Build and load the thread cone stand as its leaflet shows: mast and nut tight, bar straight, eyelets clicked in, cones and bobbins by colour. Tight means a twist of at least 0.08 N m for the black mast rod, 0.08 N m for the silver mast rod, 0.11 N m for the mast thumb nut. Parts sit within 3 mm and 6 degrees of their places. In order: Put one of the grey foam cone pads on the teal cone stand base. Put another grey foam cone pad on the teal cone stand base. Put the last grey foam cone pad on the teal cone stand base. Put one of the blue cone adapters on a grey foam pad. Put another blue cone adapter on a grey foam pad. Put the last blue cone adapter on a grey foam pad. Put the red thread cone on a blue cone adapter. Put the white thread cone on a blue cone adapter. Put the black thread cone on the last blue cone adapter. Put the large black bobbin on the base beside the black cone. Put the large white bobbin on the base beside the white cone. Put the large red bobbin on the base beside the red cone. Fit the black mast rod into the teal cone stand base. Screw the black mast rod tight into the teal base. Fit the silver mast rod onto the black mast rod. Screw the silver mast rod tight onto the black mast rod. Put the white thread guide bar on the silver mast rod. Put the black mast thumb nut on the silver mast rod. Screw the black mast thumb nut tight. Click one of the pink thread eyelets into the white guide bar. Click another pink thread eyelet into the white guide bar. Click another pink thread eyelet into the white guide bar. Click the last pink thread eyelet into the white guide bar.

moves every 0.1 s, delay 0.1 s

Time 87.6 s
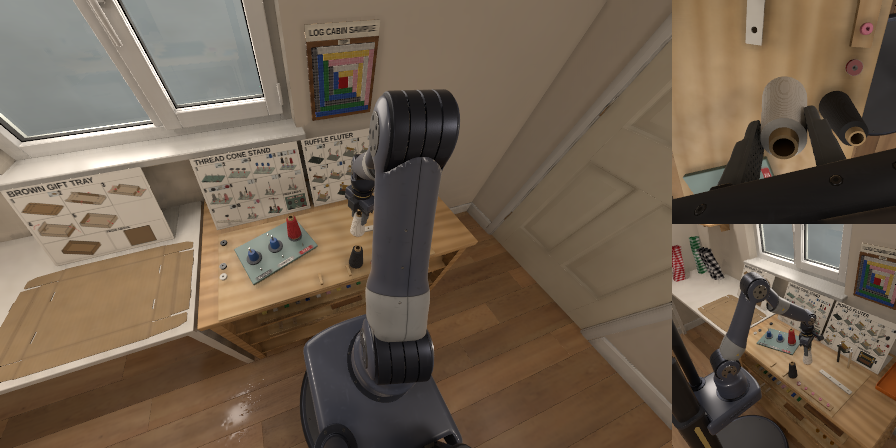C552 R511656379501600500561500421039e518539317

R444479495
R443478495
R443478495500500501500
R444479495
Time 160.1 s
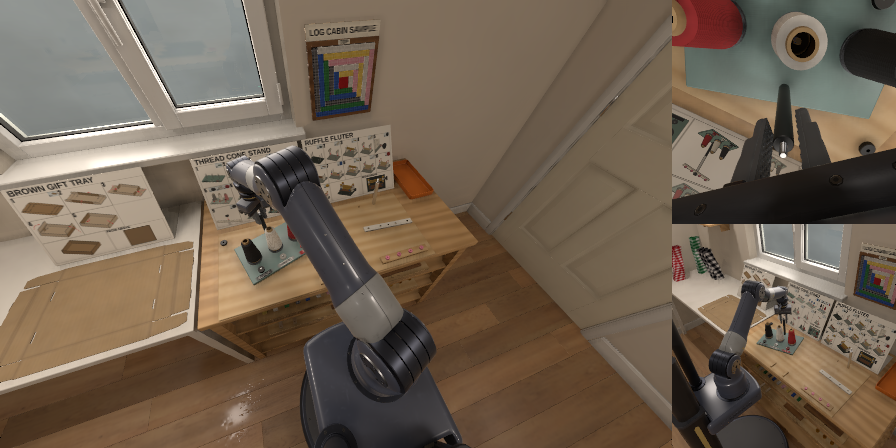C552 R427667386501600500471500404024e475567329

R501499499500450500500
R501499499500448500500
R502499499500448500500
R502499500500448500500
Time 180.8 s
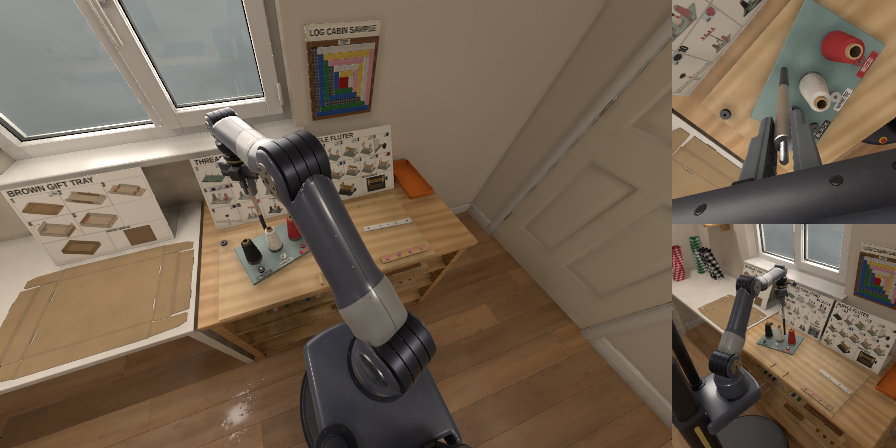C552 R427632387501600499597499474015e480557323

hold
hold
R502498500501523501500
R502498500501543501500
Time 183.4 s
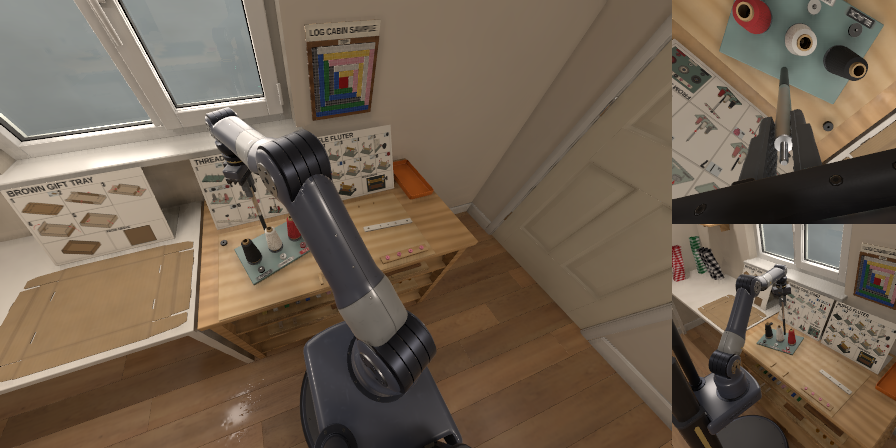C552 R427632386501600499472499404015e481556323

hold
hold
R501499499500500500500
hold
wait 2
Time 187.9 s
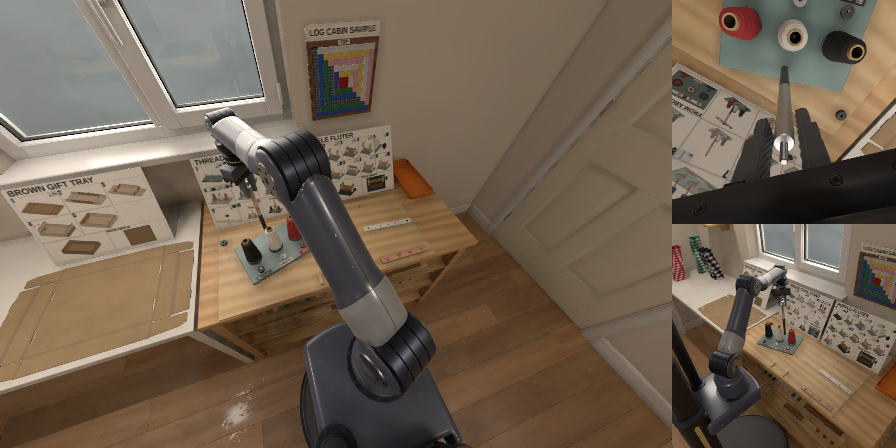C552 R427632387500600500466500406024e481556323

R502499499500463500500
R501498500500463500500
R501499500500472500500
R502499499500487500500
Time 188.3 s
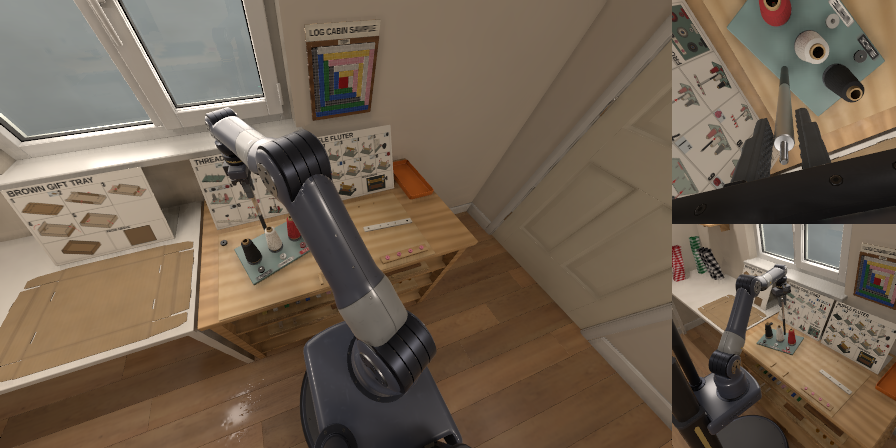C552 R427632387500600500521500402024e481557323

hold
R501499499500500500500
R501499499500500500483
hold
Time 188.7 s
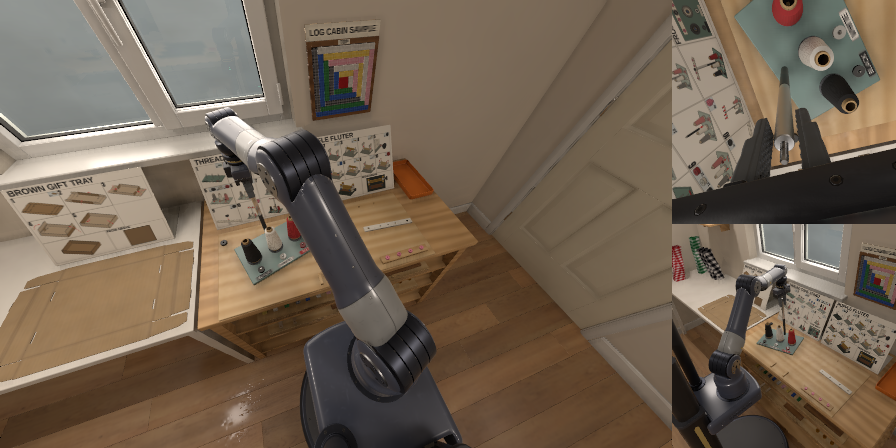C552 R427632387500600499533499405024e481557323

hold
hold
hold
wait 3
R501499500500523500500
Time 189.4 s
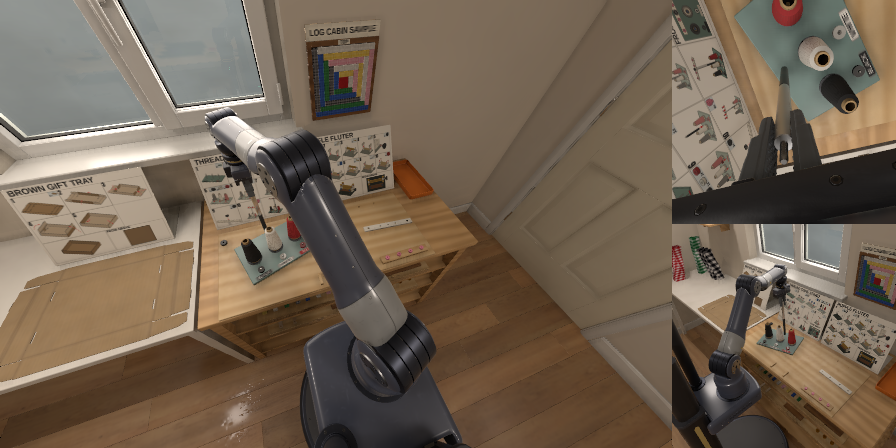C552 R427632387500600499533499405015e481557323

R501499500500543500500
R501499499500531500500
R501499499501511500500
hold
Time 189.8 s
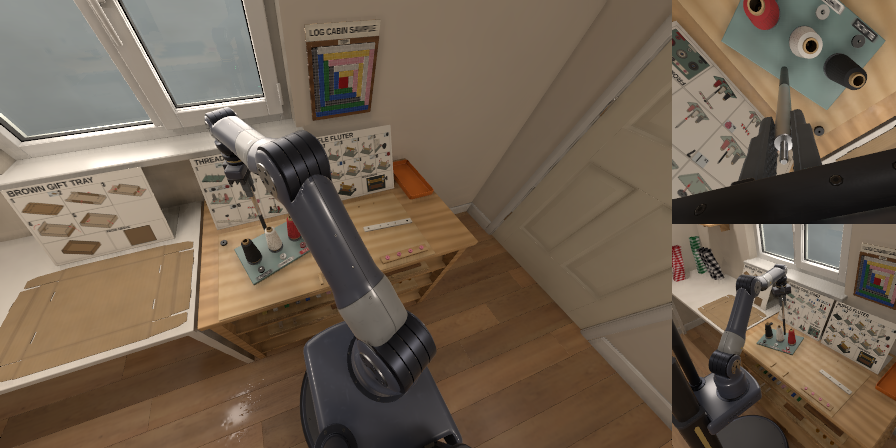C552 R427632387501600499493499400015e480557323

hold
R501499500500523501500
R501499500500542501500
R501499500500531500500
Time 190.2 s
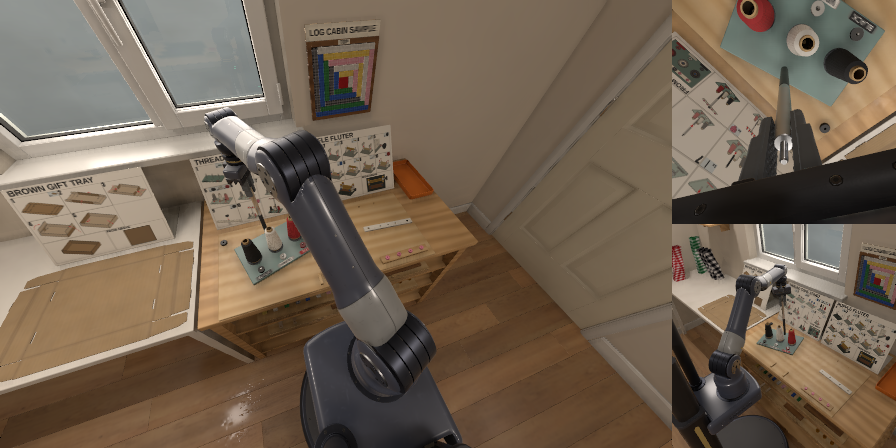C552 R427632387501600499468499405015e480557323

hold
hold
hold
R501499499501500500510
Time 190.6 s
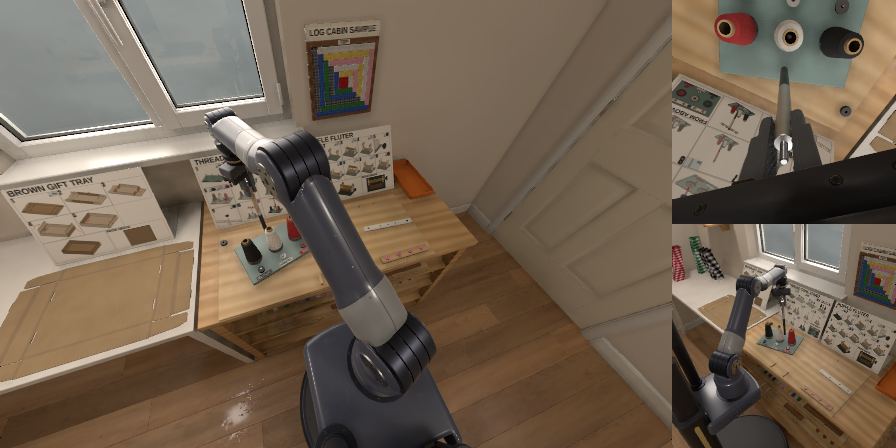C552 R427632387501600499451500413015e480557323

R501499499501500500509
hold
hold
R502499499500487500500
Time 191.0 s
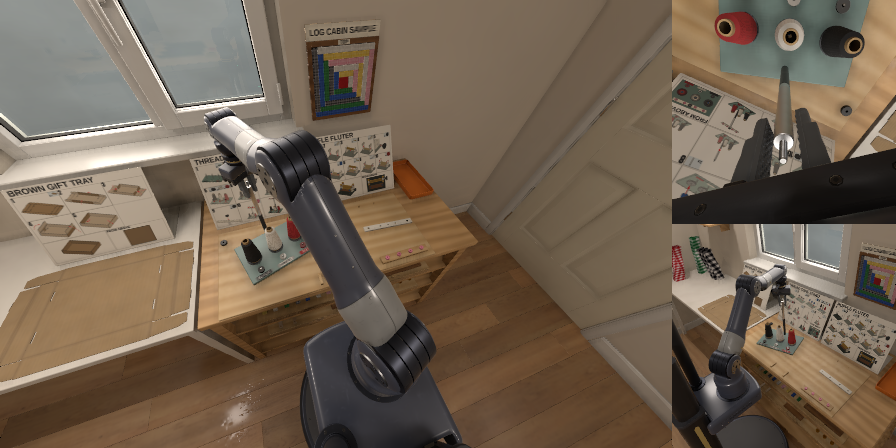C552 R427632387501600500451500413024e480557323

R502499499500465500500
R501499500500450500500
R501499500500446500500
R502499499500458500500
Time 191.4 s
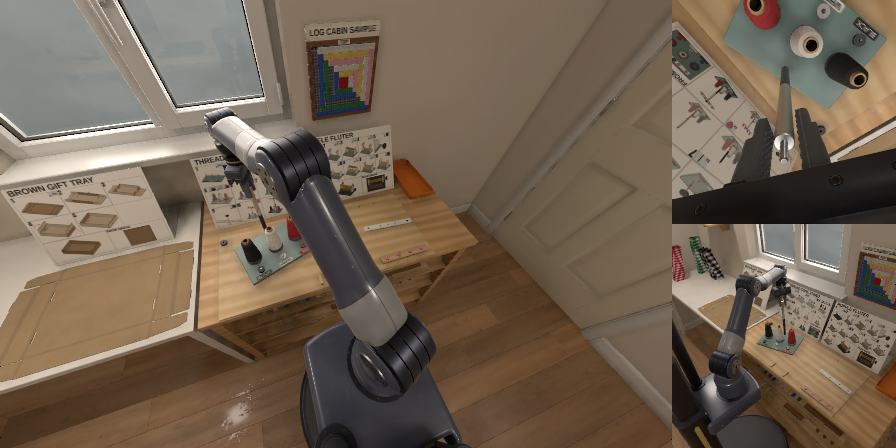C552 R427632387501600500515500401024e480557323

R502499499500480500500
hold
hold
R501499499500500500483
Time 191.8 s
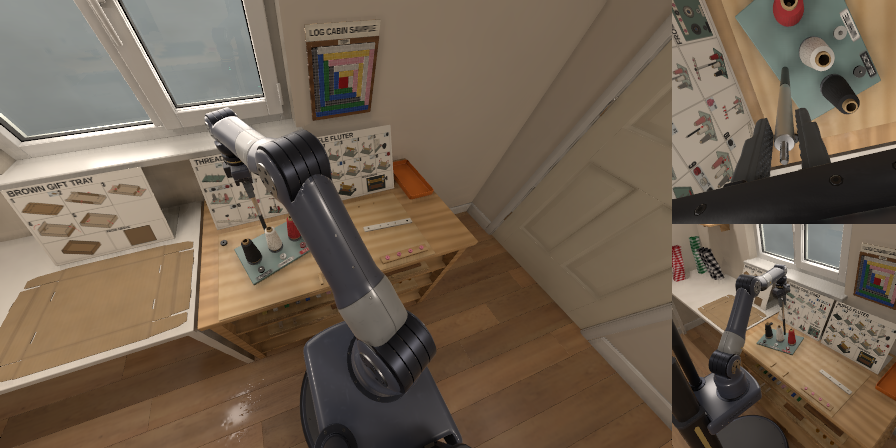C552 R427632387501600500533500405024e481556323

hold
hold
hold
hold
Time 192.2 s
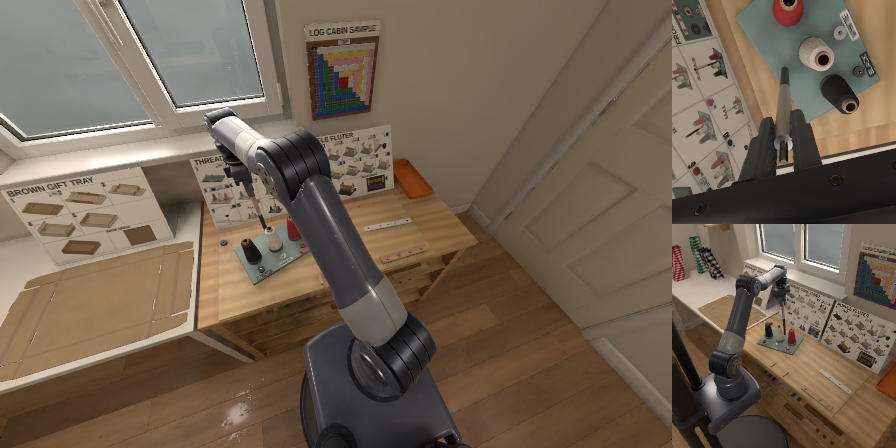C552 R427632387501600500533500406015e480557323

hold
R501499499500524501500
R501499499500543501500
R501499500500531501500
hold
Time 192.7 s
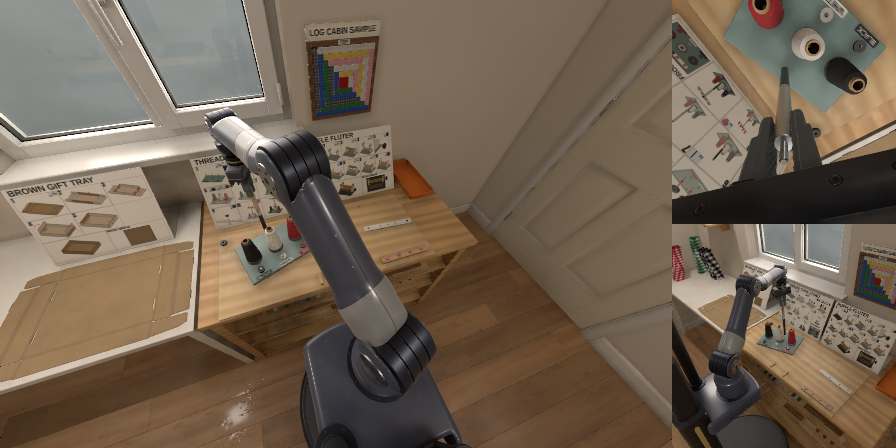C552 R427632387501600500493500400015e480557323

hold
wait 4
R500499500
hold
hold
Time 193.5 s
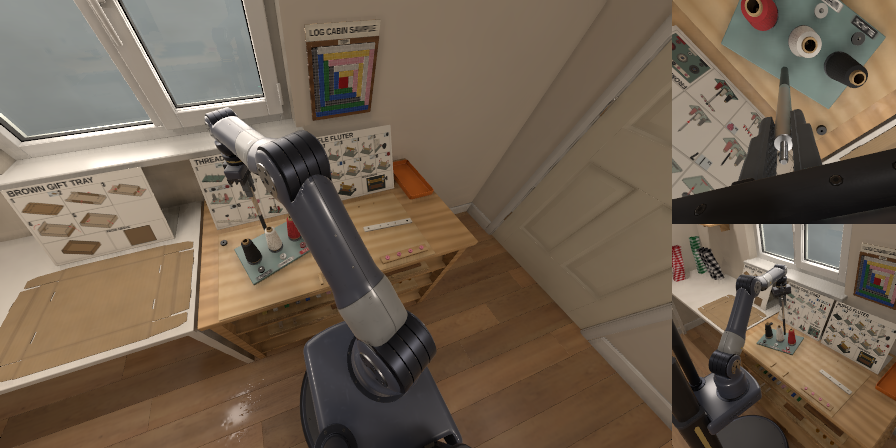C552 R427632387501600499492499400015e480557323

R500499499500524501500
R500499499500543501500
R501499500501532501500
hold
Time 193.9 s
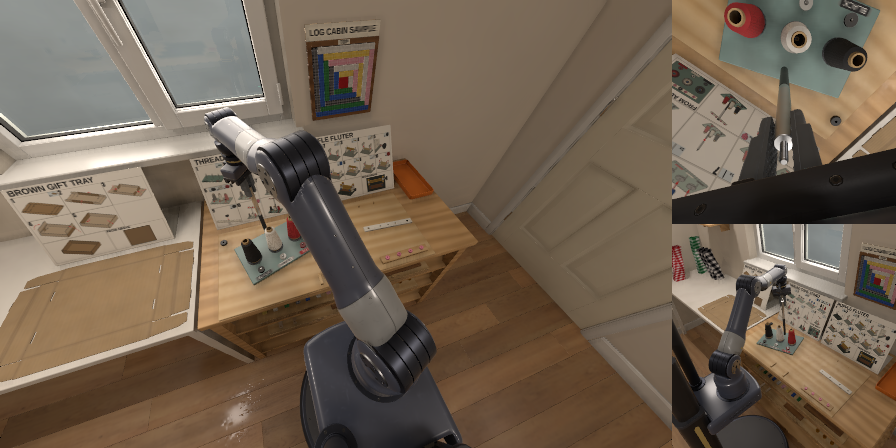C552 R427632387501600499460500408015e480557323

hold
hold
R500499500500500500510
R500499500500500500509
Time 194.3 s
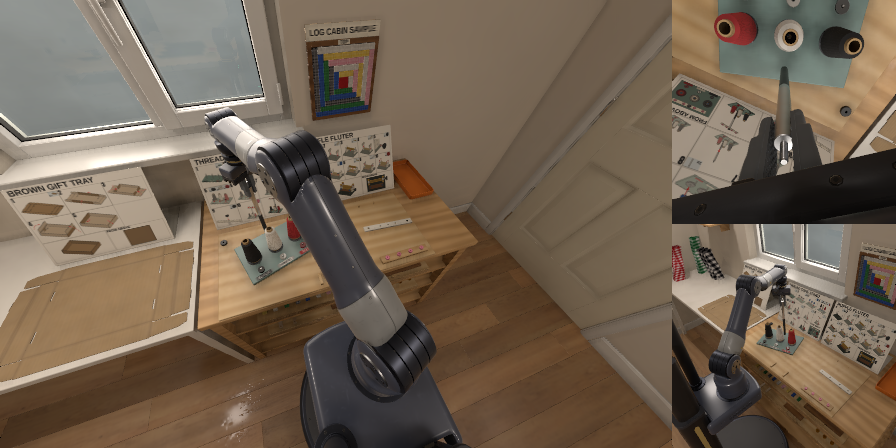C552 R427632387501600499451500413015e480557323

hold
R502498499
R502498499501492501500
R502499499501477501500
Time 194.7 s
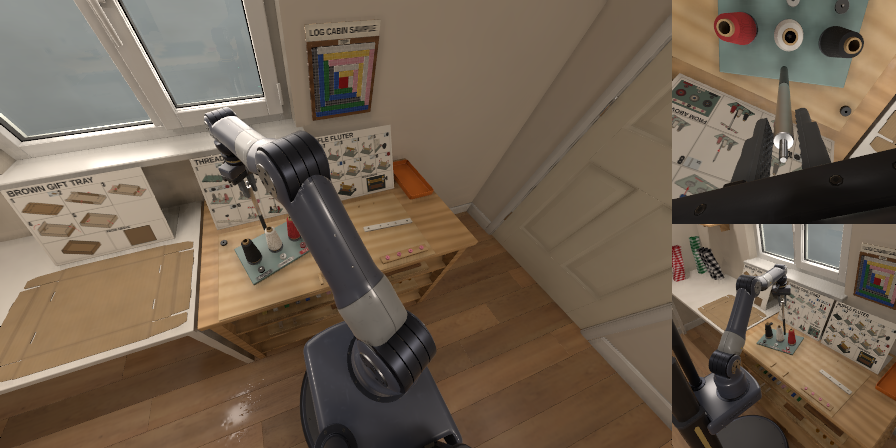C552 R427632387500600500456500410024e480557323

R501499499500467500500
R501499499500463499500
R501499499500462500500
R502499499500463500500
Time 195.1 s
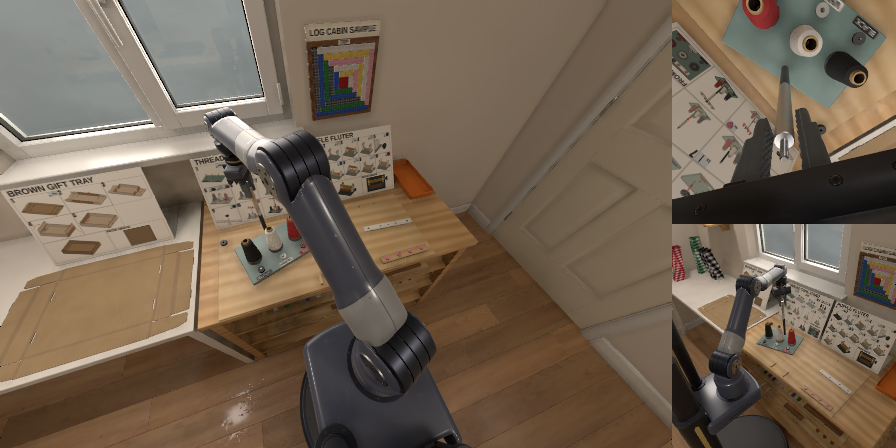C552 R427632387500600500507500400024e480557323

R502499500500472500500
R501499499500487500500
R501499499500497500500
hold
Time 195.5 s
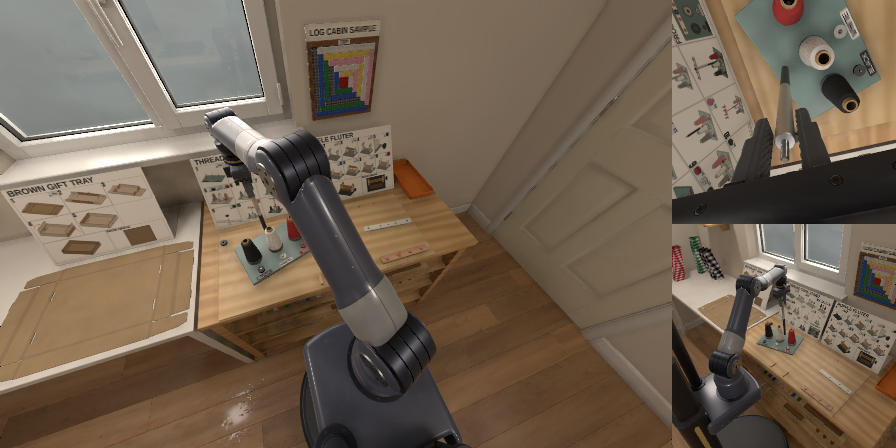C552 R427632387501600500533500405024e480557323

R501499499500500500483
hold
hold
hold
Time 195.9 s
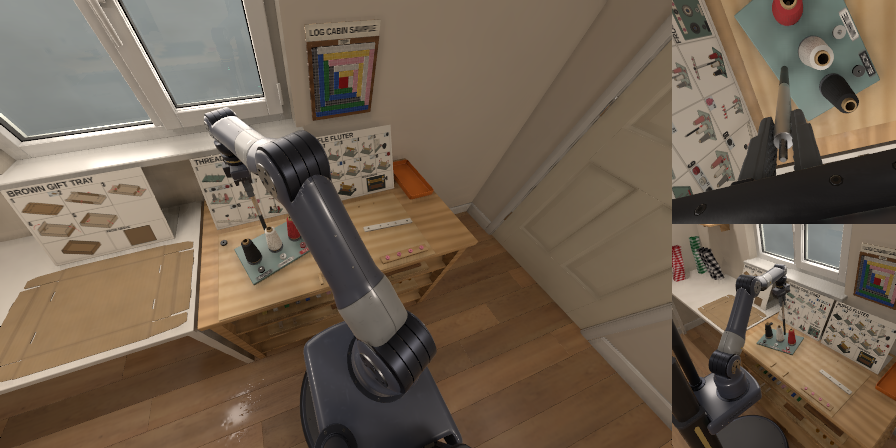C552 R427632387501600500533499406015e480557323

hold
hold
R502499500500523500500
R502499500500543501500
R502499500500532501500
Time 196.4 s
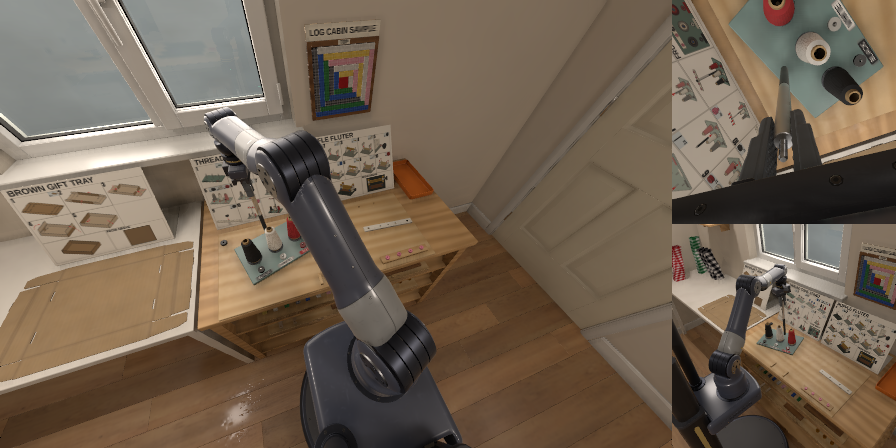C552 R427632387501600499510499400015e480557323

R501499499500511500500
hold
hold
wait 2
R501499500500523500500
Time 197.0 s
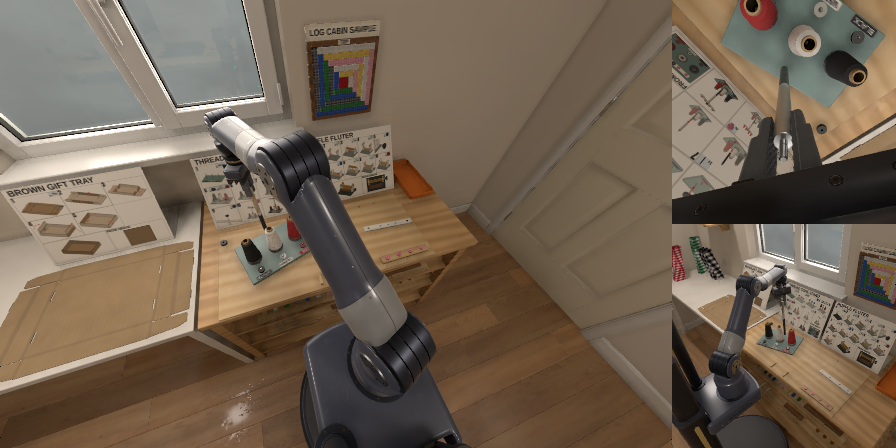C552 R427632387501600499491499400015e480557323

R501499500500542500500
R501499499500531501500
R502499499501511501500
hold
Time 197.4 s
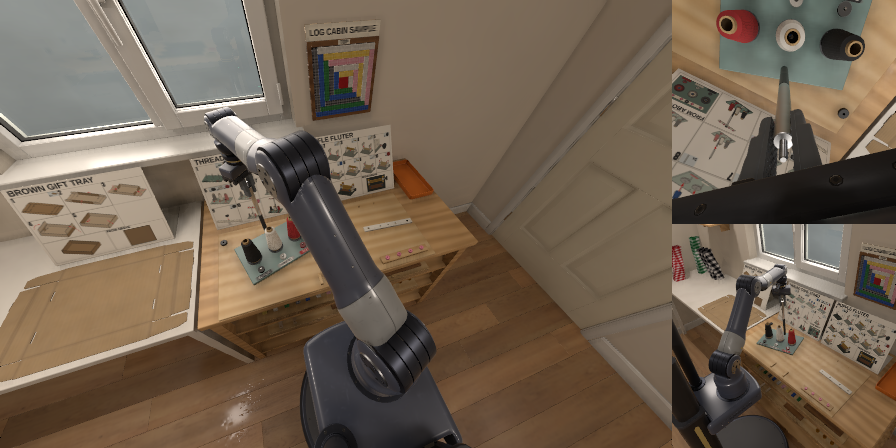C552 R427632387501600499453500412015e480557323

R501499500500500500500
hold
hold
R501499499501500500510
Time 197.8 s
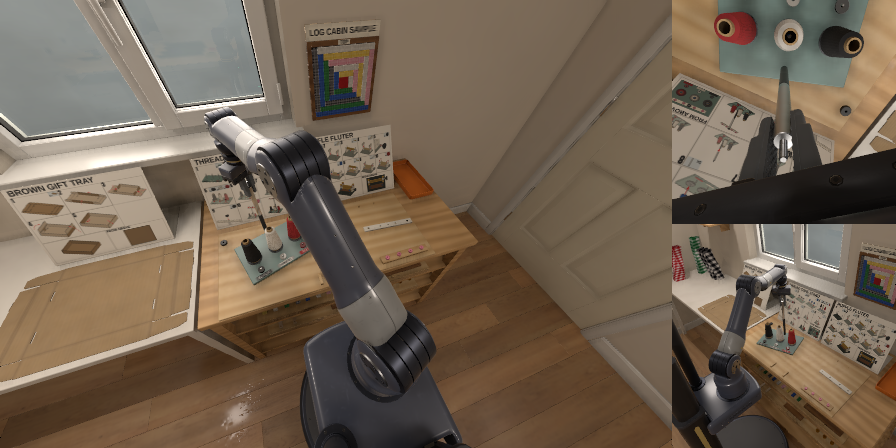C552 R427632387501600499451500413015e480557323

R501499499500500500509
hold
hold
R501499499501496501500
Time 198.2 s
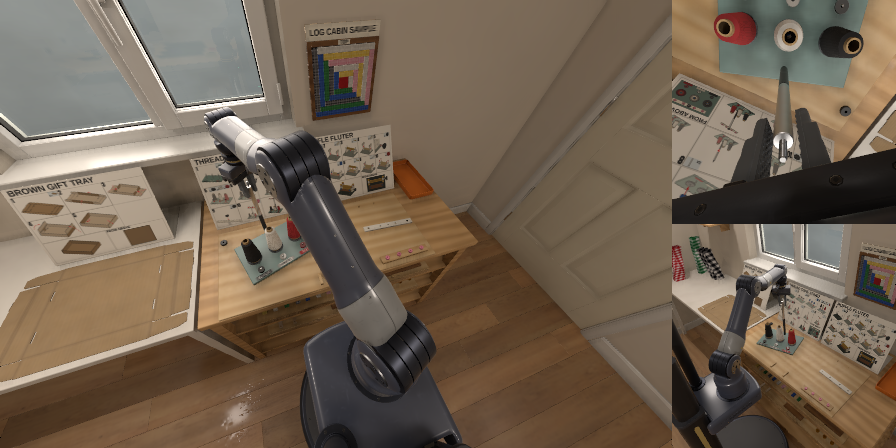C552 R427632387501600499451500413024e480557323

R501499499501477501500
R502499499500456500500
R502499500500446499500
R501499500500449500500
